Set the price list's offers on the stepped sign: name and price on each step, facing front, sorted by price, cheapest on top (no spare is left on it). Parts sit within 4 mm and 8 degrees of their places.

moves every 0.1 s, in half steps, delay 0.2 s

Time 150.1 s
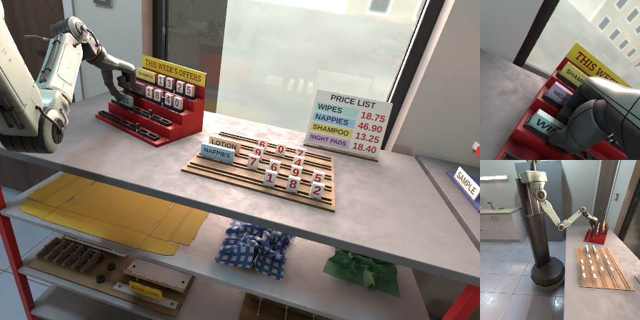C527 R408583506511598515560482578002t519540649i522569651m508554578r487550569e398573397

Rt500495500i499506500m500500501r500500501
Rt500494500i499508500m500500502r500499505
Rt500497500m500497505r500499507
Rm500498506r500499507
Rm500500504r500499505
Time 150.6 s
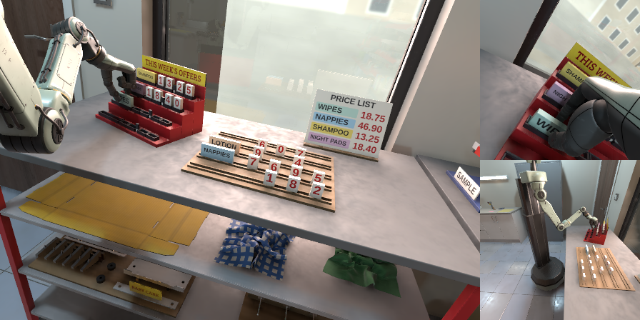C527 R408583506511598515560482578010t519535649i521574651m508554579r487550571e398573397

Rt501501500m500500503
R501490498m500500503
R500474496r500500501
R506456490m500501502
R515438480500498500500m500501502
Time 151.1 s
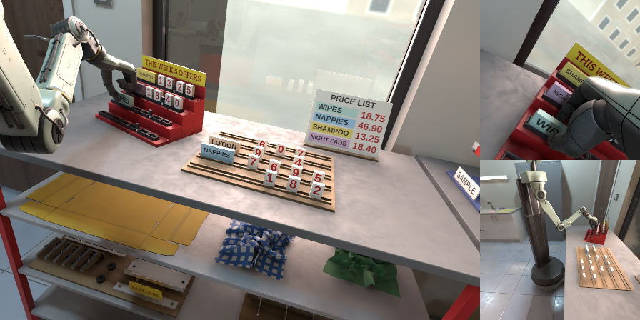C527 R408582506511598515560482578010t520535649i521578651m508551586r487548579e398573397

R531432465500496500500t500499499
R551436450502496501500
R566448438503494499500
R577462432501494498500
R584478433501494498500
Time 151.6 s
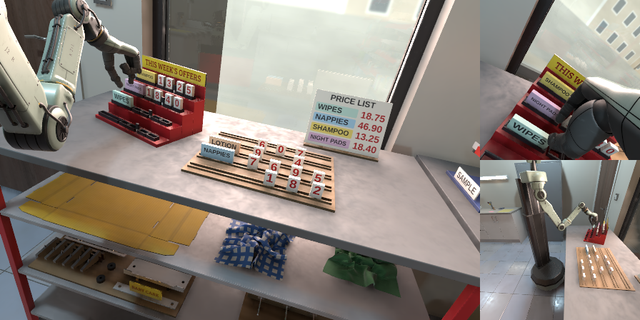C527 R414566499510598517558481579011t520535648i521578651m508552589r487548580e400573398

R586490433501494498500
R587498434501494498500
R589504435503492499500
R590508438503492499500
R590512438503494497500
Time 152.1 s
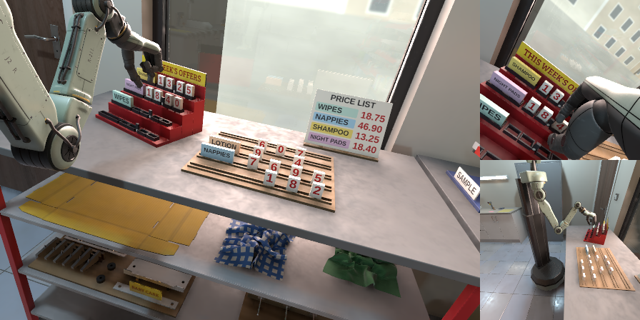C527 R437560480511598519552478582012t520534648i521578651m508552589r487548580e410577388

R590514439503494497500
R590516439502492496500
R590518439503492497500
R589520441503492499500
R589522441503492499500
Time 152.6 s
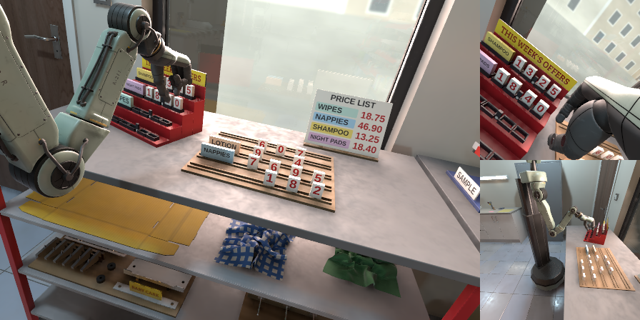C527 R461564463511597523545474585012t520534648i521578651m508552589r487548580e418581373

R589522441503492497500
R590522439502494496500
R589522441502494496500
R589522441503494499500
R589524441503494499500
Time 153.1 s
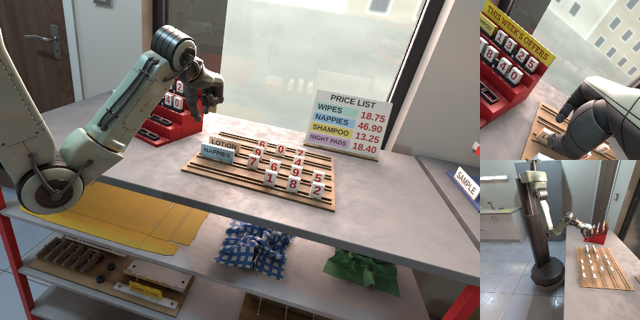C527 R486569446510596527538471588012t520534648i521578651m508552589r487548580e423582364

R587524440502494496500
R587526440502494496500
R586526442503494499500
R588526443503494499500
R583524445501496498500
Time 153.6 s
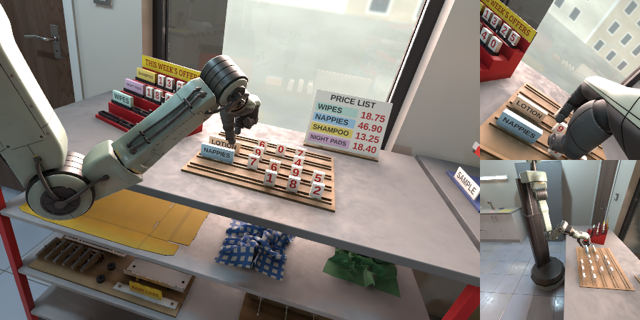C527 R510576429510595531531468589012t520534648i521578651m508552589r487548580e433580360

R572520452501496498500
R556516463
R541512474
R524508484
hold
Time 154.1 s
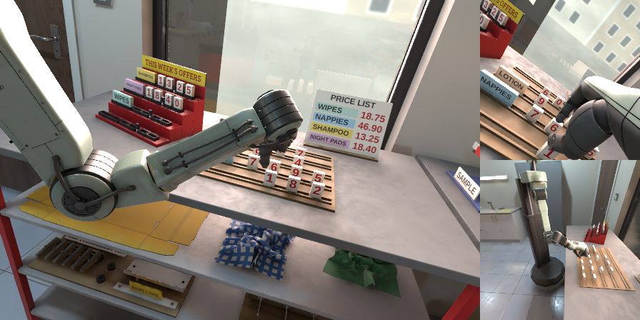C527 R531582415509594533526465590012t520534648i521578651m508552589r487548580e446576356

hold
hold
hold
R499518502
R499534502
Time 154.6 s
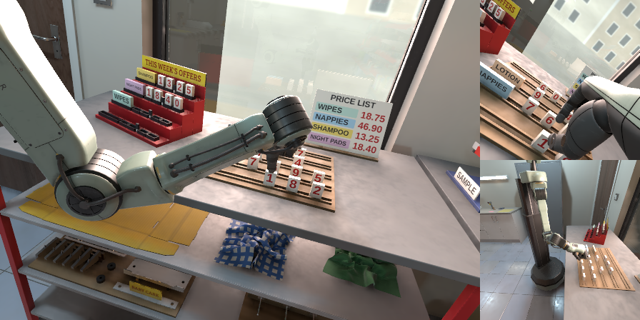C527 R534583413510594533527466590012t520534648i521578651m508552589r487548580e448575356

R499538502
R500532500i500496499
R500524500t500504501i501493500
R500514500
R498506499t500504500i501495500
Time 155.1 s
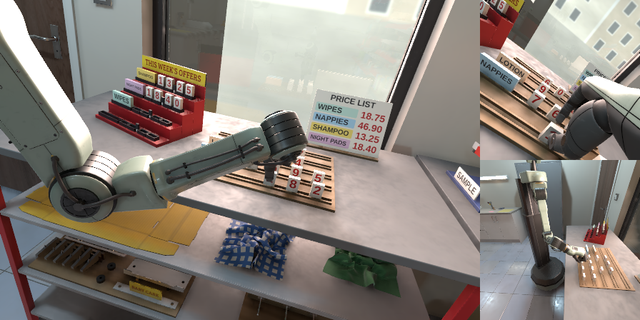C527 R534591414510594533527466590011t520534648i521577650m508552589r487548580e445576355

Rt500506500i501493500
R500500500
Rt500501499i500497499
R500498500t500504498i501494497m500500499r500500499
R499484502t500507497i501493497m500500496r500500496
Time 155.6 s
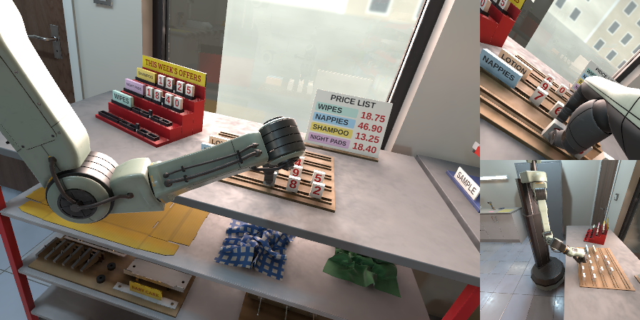C527 R534592413510594533527466590002t520540649i522568651m508552589r487548580e445577355

R497466503
R487448510500502500500t501508498m500500496r500500496
R475436518m500500496r500500497
R457430530497504501500m500500496r500500497
R442430541497506501500t501507499m500500496r500500497
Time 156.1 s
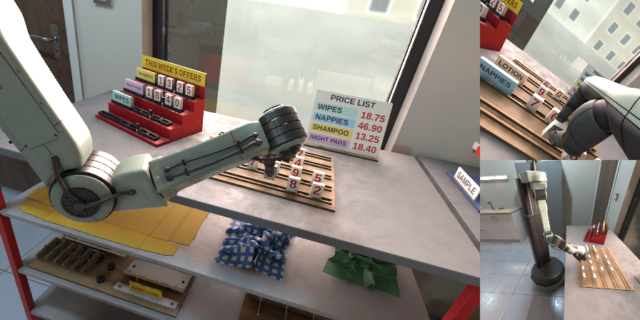C527 R533586414510594533527466590001t519540648i522567650m508552585r487548575e446576356

R432440550499506502500
R424452553499506502500m500501497r500501498
R421460556499506502500
R418466557499508502500
R417472559497508501500r500502499
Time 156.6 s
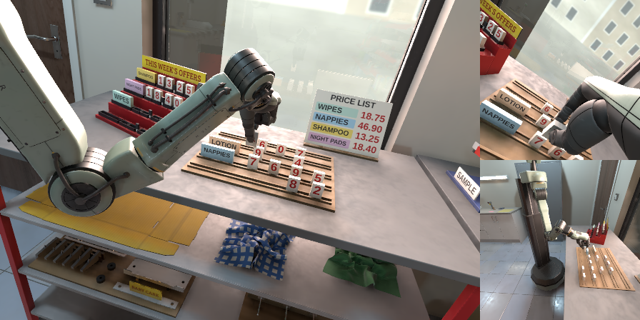C527 R517569426511595531533468589001t519540649i522567650m508553579r487549571e441578361

R417478559497508501500
R417482561499508502500
R417482561499508502500
R415486560499508502500
R415490560499508502500
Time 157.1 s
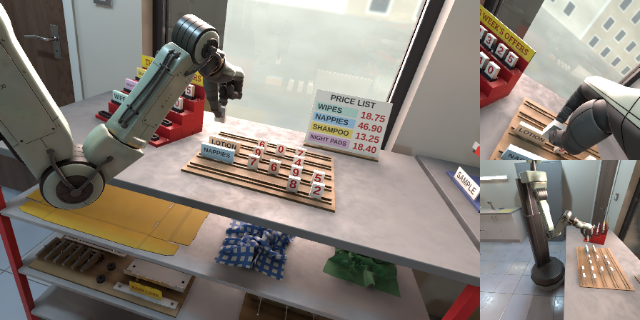C527 R494561443513595528540470586001t519540649i522567650m508554578r487551570e431580367

R414494562499506502500
R414496562499506502500
R414500562499508502500
R417506561497508501500
R417514561497508501500
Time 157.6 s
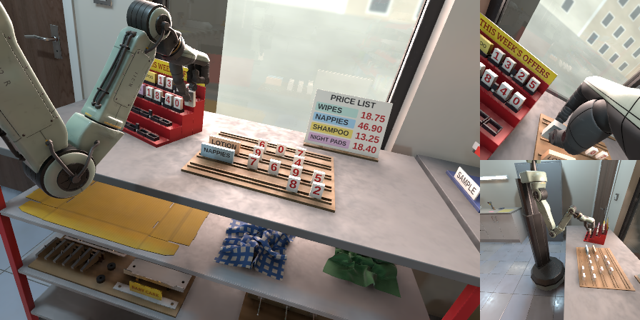C527 R471559460513596525547472583001t519540649i522567650m508554578r487551570e422580375

R417518561499508502500
R417524559499506502500
R417528559499506502500
R420530558499506502500
R423532557499506502500t502507498i500495499
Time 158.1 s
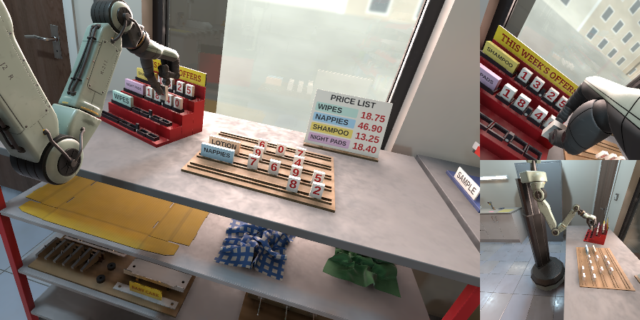C527 R448563477514597522554474580001t519540649i522567650m508554578r487551570e413579382

R430532549500504500500
R442528541500502500500
R457520530
R473514519
R487506510
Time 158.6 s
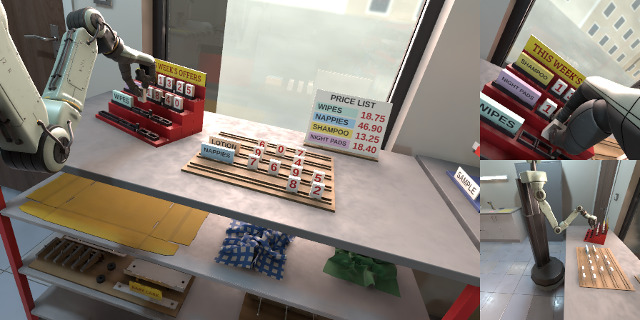C527 R428572491515597520559475577001t520540649i522567651m508554578r487551570e405578387

R497502503
hold
R501500498500502500500
hold
hold
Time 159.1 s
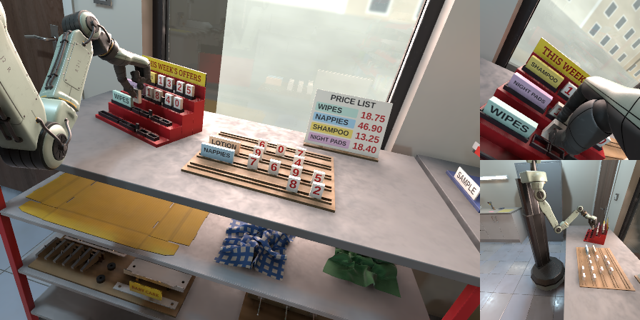C527 R424574494514597520558475577001t520540649i522567651m508554578r487551570e404577388

R502516501500496500500
R502532501500492500500
R502534501
R500526500
R498520499
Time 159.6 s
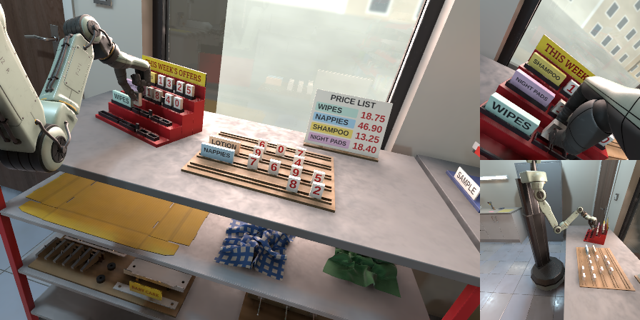C527 R424577494514597520557475579001t520540649i522567651m508554578r487551570e404578386

R498518499
R500512500
hold
hold
hold
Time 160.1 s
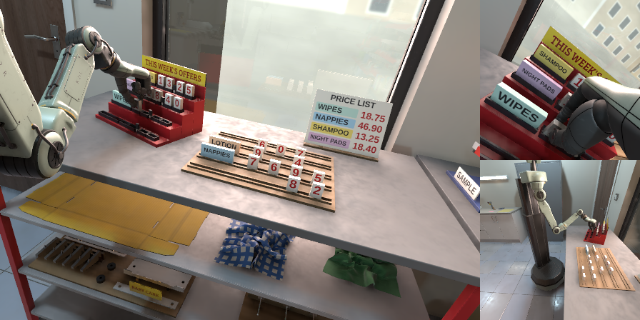C527 R424582495514597520556475579001t520540649i522567651m508554578r487551570e404579383

Rt500503499i500497499
Rt501500500i500499500
Rt500499500i500501500
hold
Rt500499500i500501500
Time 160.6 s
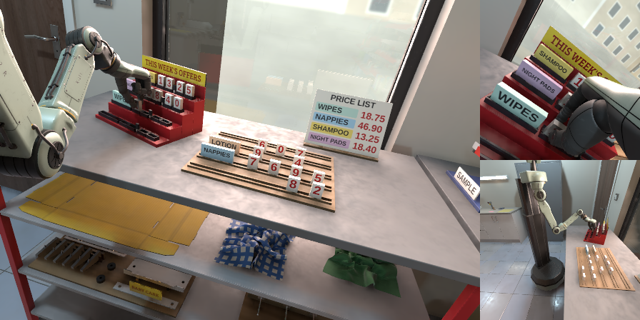C527 R424583495514597520556475579003t520539649i522568651m508554578r487551570e404579383

Rt500499500i500502500
Rt500496500i499505500m500500501
Rt500495500i499508500m500499506r500498505
Rt500497500m500500505r500499506
Rm499501505r500499506
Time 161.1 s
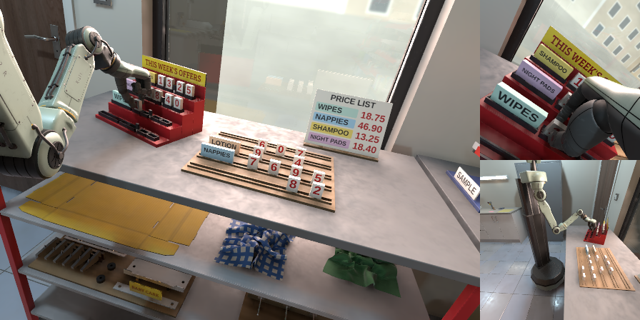C527 R424583495514597520556475579008t520536649i521572651m508553579r487551570e404579383

Rt500501500m499501504r500499505
Ri500500499
R501490498m500500502r500499502
R499474497m500500502r500500501
R506458492
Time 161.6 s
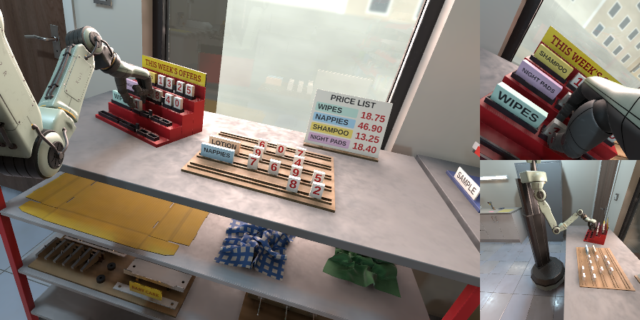C527 R424583494514597520556475579011t520535649i521577650m508554586r487549579e404579383

R515442480500498500500m500499502
R531436467500496500500i499501500
R549436455500496500500
R566446445501496498500i500501500
R576462440501494498500
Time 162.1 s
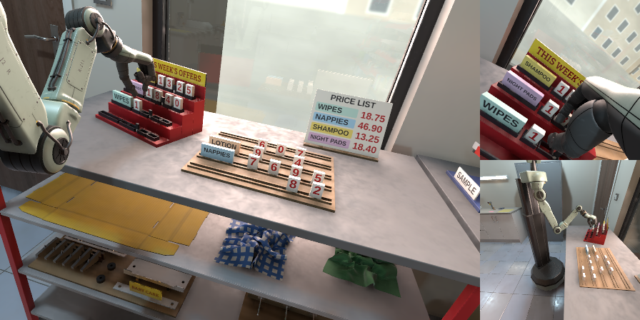C527 R429568489514597521555475580011t520535649i521577650m508553589r487549579e405578386

R581478438500494500500
R586490438500494500500
R587498440501494498500
R588502443501494498500
R588508443503494499500
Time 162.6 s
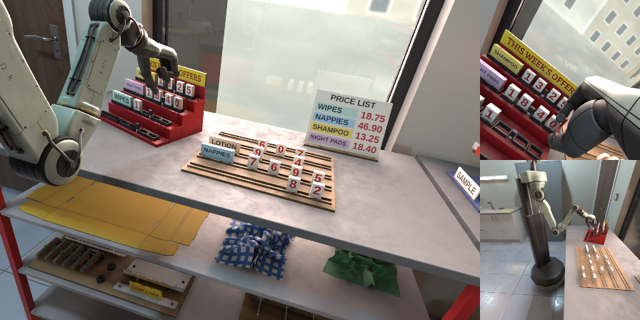C527 R451561472513596523550473582011t520535649i521578650m508553589r487549579e414580381

R590510444503494499500
R590514444501494498500
R590516444501494498500
R589518446501492498500
R589518446503492499500
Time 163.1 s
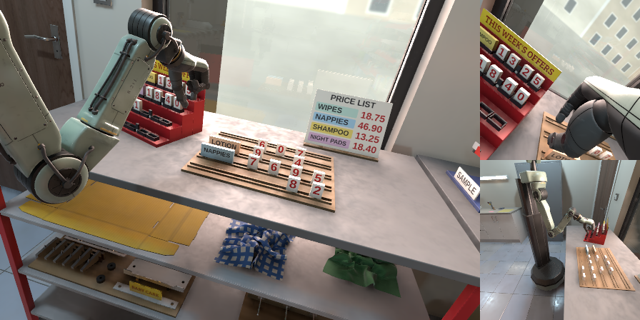C527 R475563456512596526544471585011t520535649i521578650m508553589r487549579e421581371

R587520445503494499500
R587520445501494498500
R589520446501494498500
R589522446501494498500
R587524447501494498500
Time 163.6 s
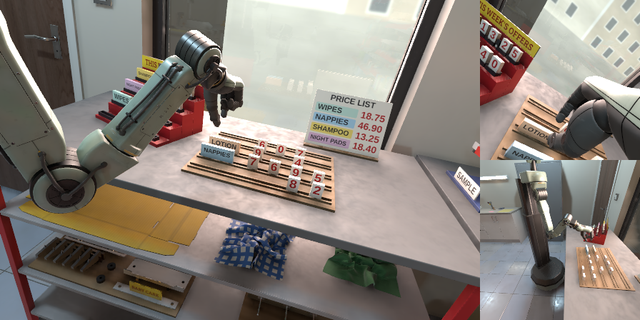C527 R499569441511595529537469588011t520535649i521578650m508553589r487549579e429581365

R587524447501494498500
R587524445503494499500
R585524444503494499500
R585524446501496498500
R587524447501496498500
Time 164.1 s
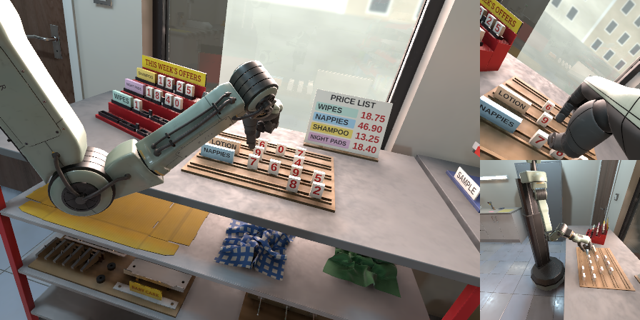C527 R523575425510594532531467589011t520535649i521578650m508553589r487549579e442577361

R581524451501496498500
R570522455
R555516466498498499500
R538510475
R521506485
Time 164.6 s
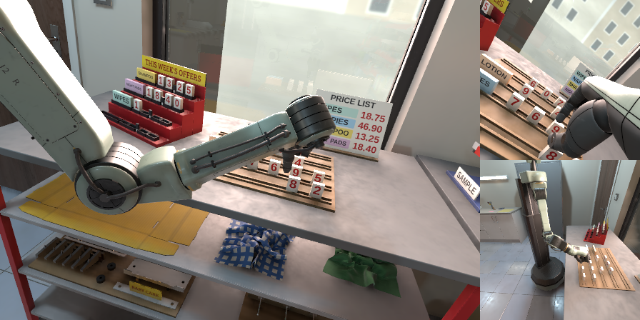C527 R545582412509594533527466590011t520535649i521578650m508553589r487549579e456571356

R509502495
hold
hold
hold
hold
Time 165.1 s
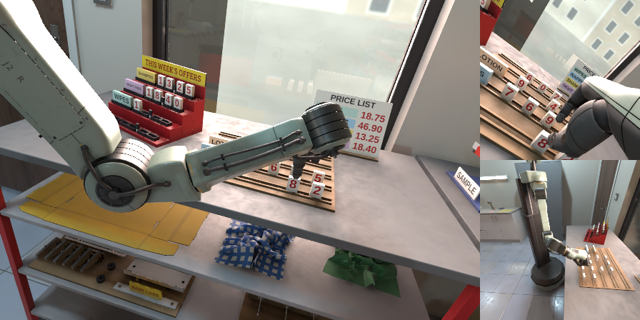C527 R549583409509594533527466590011t520535649i521578650m508553589r487549579e460568355

R500520500
R497538501
R497540501
R500534500t500502500i500499500
R500524500t499506500i500496500
R498514499
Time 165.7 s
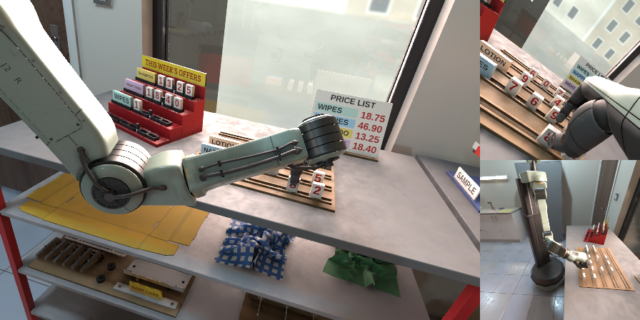C527 R549589409509594532527466590011t520535649i521578650m508553589r487549579e458569355

R500506500t499505500i500496500
Rt500505500i500496500
Rt500505500i500496500
Rt500501500i500499500
R500496500t501504498i501496499m500500499r500500499
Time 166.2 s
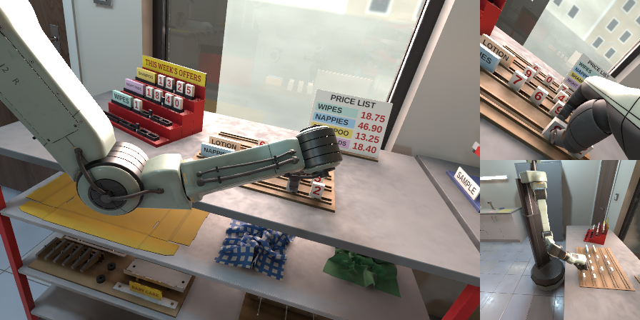C527 R549593409509594532527466590002t519542649i521573650m508553589r487549579e457570354

R499482502t501507497i501494498m500500496r500500496
R497466503
R485448511500502500500t501507498i501494498m500500496r500500496
R470434520500504500500m500500496r500500497
R450430533500504500500m500500496r500500497
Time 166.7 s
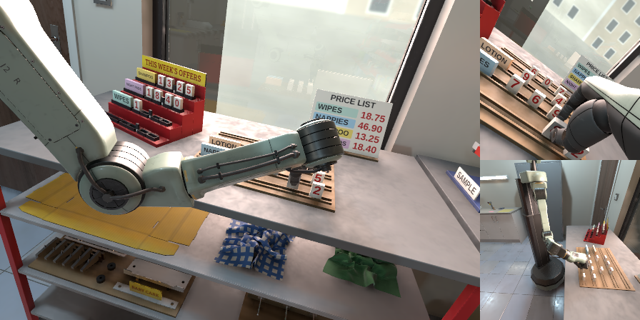C527 R549589409509594532527466590000t520543648i521571650m508553586r487549576e458570355

R434434544499504502500m500500496r500501497
R425446551497506501500
R421456556497508501500m500500497r500501498
R416464558499506502500
R414470558499506502500r499501498
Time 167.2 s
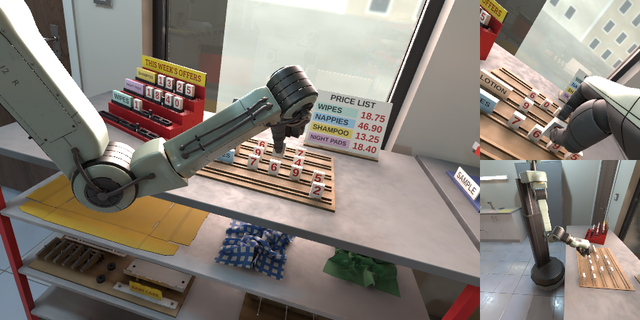C527 R534571419511594531531467589000t520543648i522571650m508553580r487550571e452573359

R413476560499508502500
R413478560498508504500
R411482559498508504500
R411484559499508502500
R410488561497508501500
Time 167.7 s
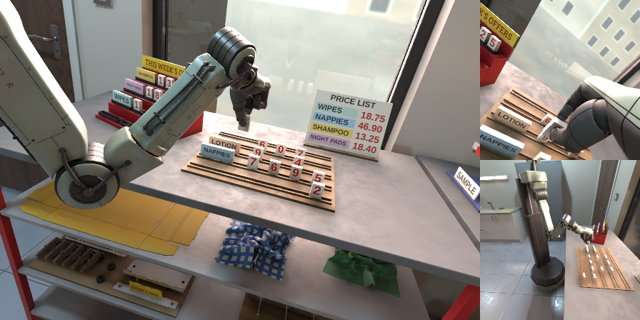C527 R511563436512595528539469587000t520543648i522571650m508553578r486551569e440577366

R410488561497508501500
R410490561499508502500
R411492559499508502500
R411494559499506502500
R410496561499506502500
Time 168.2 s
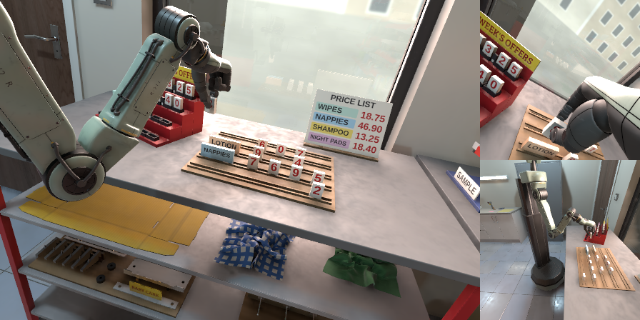C527 R486560453513596525546472584000t520543648i522571650m508553578r486551569e429579373

R410500561499508502500
R410504561497508501500
R411510559497506501500
R411514559499506502500
R412524557499506502500
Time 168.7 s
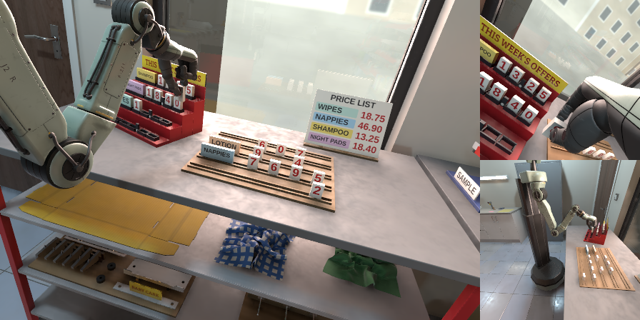C527 R464559468514596523553473581000t520543648i522571650m508553578r486551569e419579381

R418534553499506502500
R430542545
R444542536500502500500
R462536523500502500500
R477528514
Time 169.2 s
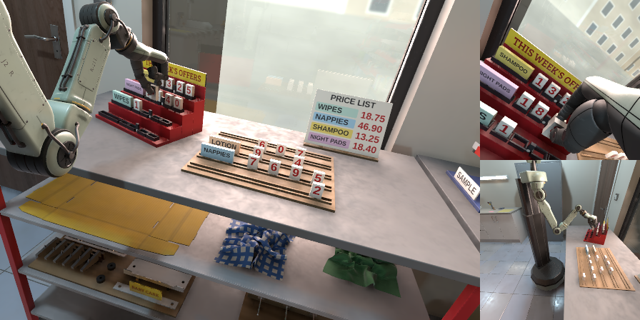C527 R439567485514597520558475578000t520543648i522571650m508553578r486551569e409579385

R489516506
hold
hold
hold
hold
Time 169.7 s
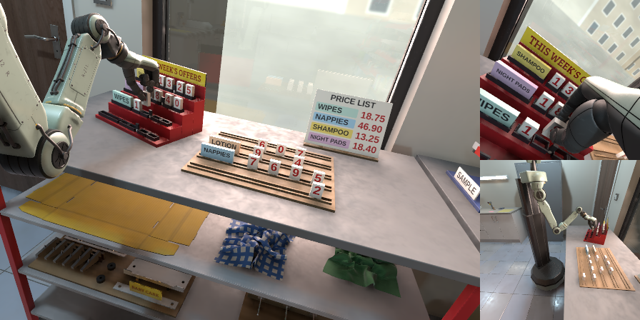C527 R433574488515597520559475577000t520543648i522570650m508553578r486551569e406579384

R501518498
R502536496501502503500
R502536496
R501526498
R500522500
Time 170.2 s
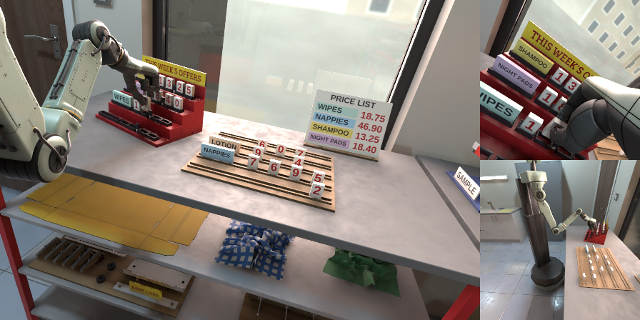C527 R433579488514597520560476576000t520543648i522570650m508553578r486551569e406580381

R500518500
R500510500
hold
hold
Rt501505499i500496499
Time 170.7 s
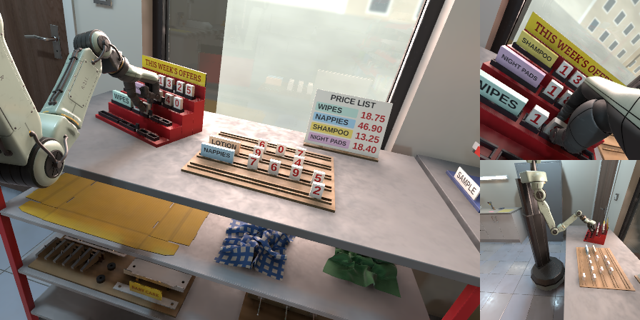C527 R433583488513597520560476576000t520543648i522570650m508553578r486551569e406581378

Rt500502500i500499500
Rt500499500i500501500
hold
Rt500499500i500501500
Rt500499500i500501500
Rt500497500i499503500
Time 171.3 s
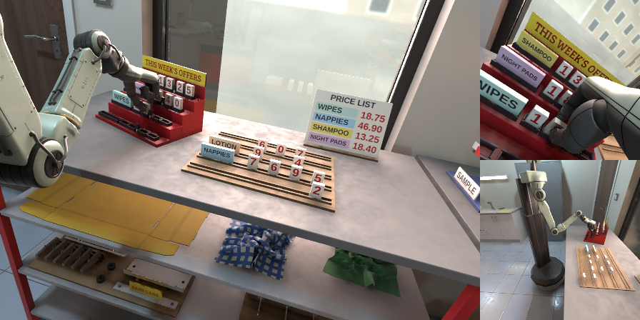C527 R433583488513597520560476576002t520542649i522572650m508553578r486551569e406581378

Rt500497500
Rt500496500i499503500m500500502r500499504
Rt500497500m500501505r500499506
Rm500500505r500499507
Rm500500504r501499506
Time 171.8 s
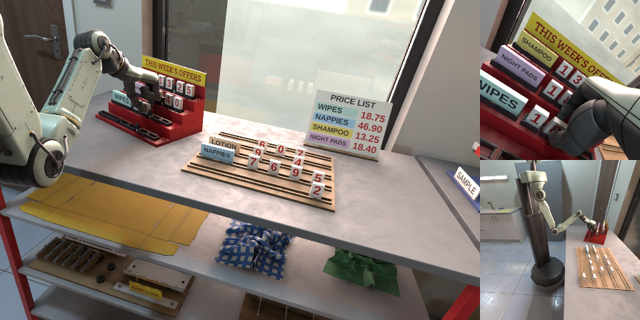C527 R433583488513597520560476576007t519538649i521575650m508553579r486550570e406581378

R500498500
R500484500m500500503r500499503
R503466497
R513448488500498500500m500500503r500500501
R525436476500496500500t500498500i500501500m500500503
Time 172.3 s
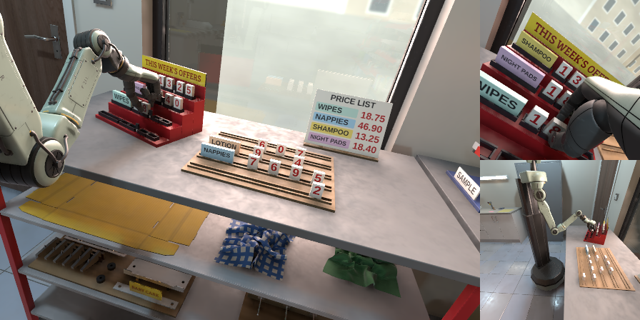C527 R433582488514597520560476576009t519537649i521576650m508553585r487549579e406581379

R544436460501494498500
R561446447501492498500i500501500m500500502
R574464440503490499500
R583480439503490499500
R589494441501490498500
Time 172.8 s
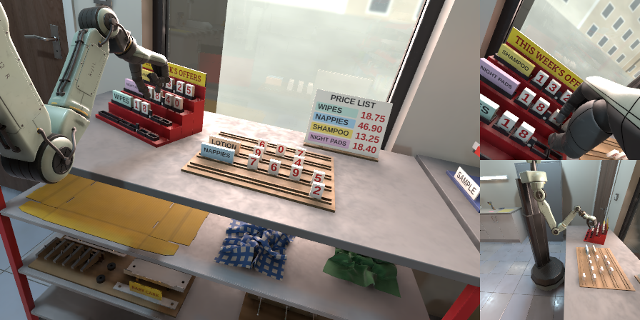C527 R440568481514597522557474578011t519535649i521577650m508553589r487548580e410580381

R590502444501490498500
R588512448503490499500
R590518450503490497500
R590522450502488496500
R591524451501488498500
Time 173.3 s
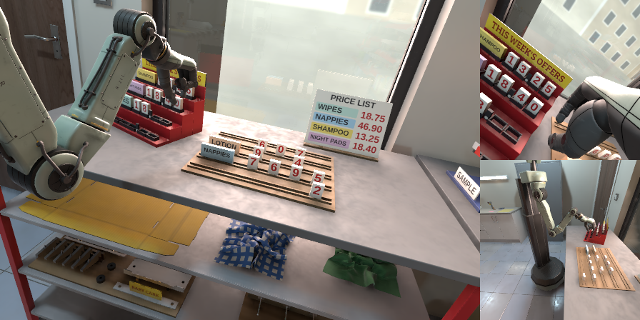C527 R466565463512596526547472584012t519535649i521578650m508553589r487548580e418582372

R592526454503490499500
R592530454503490497500
R592530454503490497500
R592530455503490499500
R591532457501492498500
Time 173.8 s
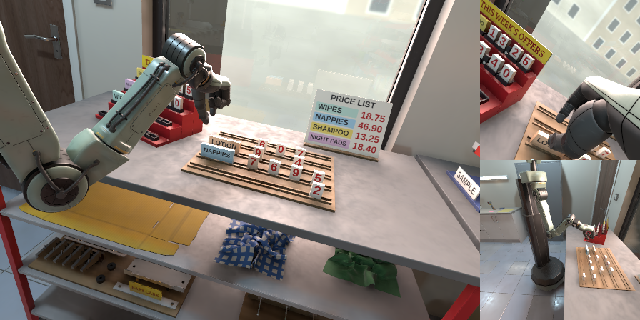C527 R488571451511595529538469587012t519535649i521578650m508553589r487548580e425582365

R591532457501492498500
R581528460501494498500
R568524465501496498500
R551518476501498498500
R535510484501498498500
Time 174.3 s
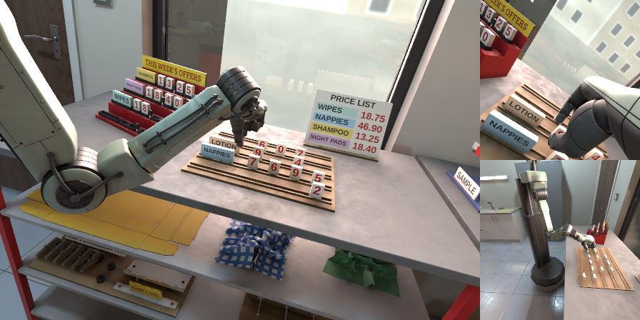C527 R516580438509594532528466590012t519535649i521578650m508553589r487548580e437579363

R518506492
hold
hold
hold
hold
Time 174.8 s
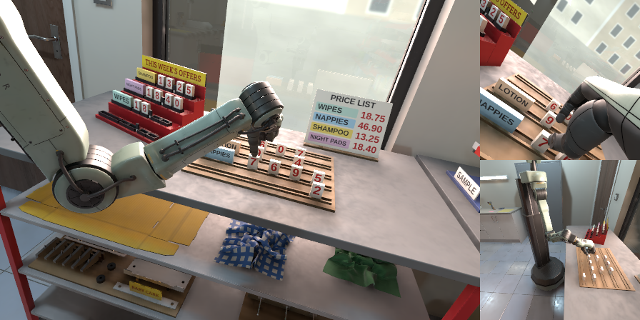C527 R524583434509594533526466590012t519535649i521578650m508553589r487548580e442577362

hold
R498518499
R497534501500502500500
R499538502
R500534500t500502500i500499500
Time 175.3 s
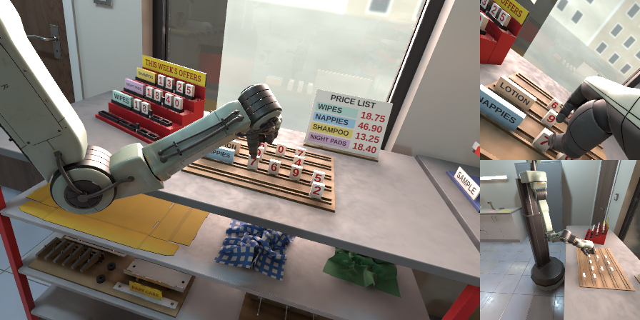C527 R524586434509594533527466590012t519535649i521578650m508553589r487548580e441577362

R500524500t500506500i500496500
R500514500
Rt500505500i500496500
Rt500505500i500496500
Rt500504500i500496500
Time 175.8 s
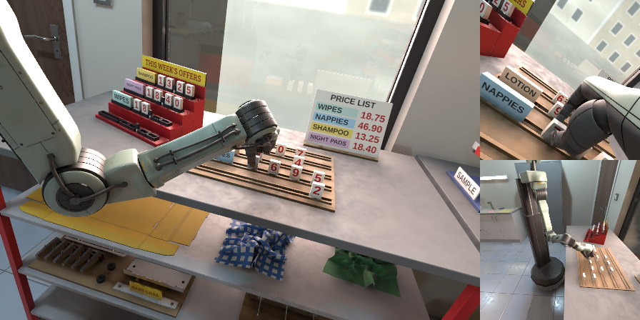C527 R524592434510594533527466590005t519540649i521574650m508553589r487548580e438578361

Rt500501500i500499500
R500498500t501504499i501496499m500500499r500500499
R500484500t501506498i501494498m500499496r500500496
R497466503
R490444509498502499500t501508498i501493498m500500496r500500496
